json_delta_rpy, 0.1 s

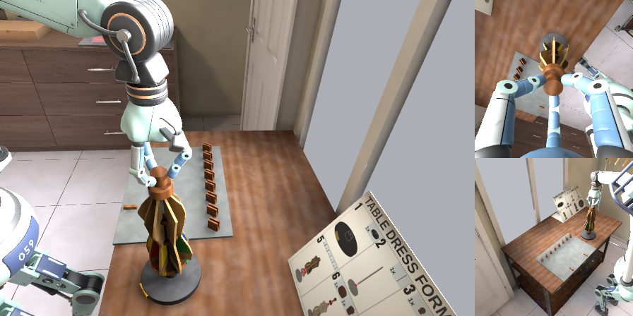R 449 -88 358, 0 0 -100, -100 -8 0, 30, tips 0 -24 146, 20 10 146, -19 12 147. Base. Camera 554 -508 717, 8 79 -61, 100 -4 7

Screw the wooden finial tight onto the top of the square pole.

{"arm": {"grip": 0.29, "thumb": {"thumb_x": 0.0, "thumb_y": -4.1, "thumb_z": 0.1}, "index": {"index_x": 2.6, "index_y": 1.6, "index_z": 0.9}, "middle": {"middle_x": -4.2, "middle_y": 2.4, "middle_z": 0.1}}}
